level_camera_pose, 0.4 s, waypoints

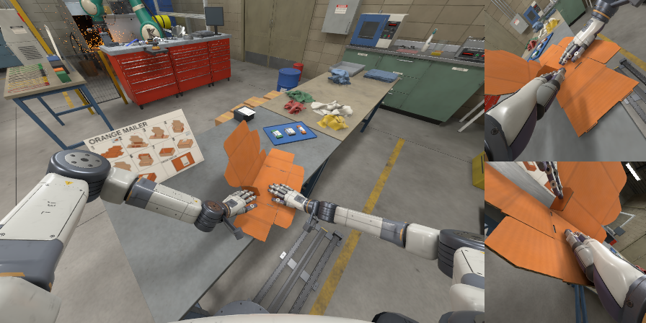R 196 710 412, -28 92 27, -66 -39 64, 30, tips 56 104 75, 27 144 97, 4 154 101, -18 145 97, -40 123 85. L -10 639 327, 9 99 11, -61 14 -78, 30, tips 56 -103 74, 27 -143 98, 5 -153 102, -18 -145 97, -40 -121 88. Base. Head -2 45. Camera 1460, 0 70 71, 100 0 0
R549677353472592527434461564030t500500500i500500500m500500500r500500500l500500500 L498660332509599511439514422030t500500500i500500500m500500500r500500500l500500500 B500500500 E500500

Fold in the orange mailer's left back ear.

R549680352475594524433466565015i500497504m501489511r500497503l500501499 L506662337507599512452514413029i500500499m499500500r500500502l500501500
